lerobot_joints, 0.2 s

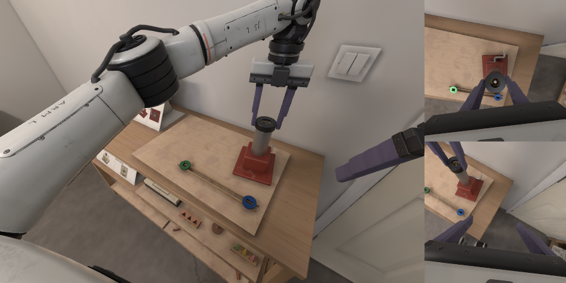R joints 101 52 -64 128 -84 104 66, 398 -189 241, 38 7 -92, 17 -98 0, 128. L joints 103 -1 -82 44 -87 105 52, 567 20 200, 0 0 -100, 10 -100 0, 58. Torso joints 343. Base. Head 21 41. Camera 149 30 460, 71 27 -65, 35 -94 0
{"right_j1.pos": 101.4, "right_j2.pos": 52.3, "right_j3.pos": -63.7, "right_j4.pos": 127.5, "right_j5.pos": -83.6, "right_j6.pos": 104.2, "right_j7.pos": 65.6, "right_grip.pos": 100, "left_j1.pos": 103.0, "left_j2.pos": -1.2, "left_j3.pos": -81.6, "left_j4.pos": 43.5, "left_j5.pos": -86.7, "left_j6.pos": 104.6, "left_j7.pos": 51.8, "left_grip.pos": 46, "t1.pos": 342.7, "forward.pos": 0.0, "left.pos": 0.0, "turn_left.pos": 0.0, "pan.pos": 20.6, "tilt.pos": 40.8}

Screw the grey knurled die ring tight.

{"right_j1.pos": 101.3, "right_j2.pos": 52.3, "right_j3.pos": -63.7, "right_j4.pos": 127.5, "right_j5.pos": -83.7, "right_j6.pos": 104.1, "right_j7.pos": 65.5, "right_grip.pos": 100, "left_j1.pos": 103.1, "left_j2.pos": -1.9, "left_j3.pos": -81.6, "left_j4.pos": 42.3, "left_j5.pos": -87.1, "left_j6.pos": 105.0, "left_j7.pos": 24.1, "left_grip.pos": 38, "t1.pos": 342.7, "forward.pos": -0.2, "left.pos": -0.1, "turn_left.pos": 0.0, "pan.pos": 20.7, "tilt.pos": 40.9}
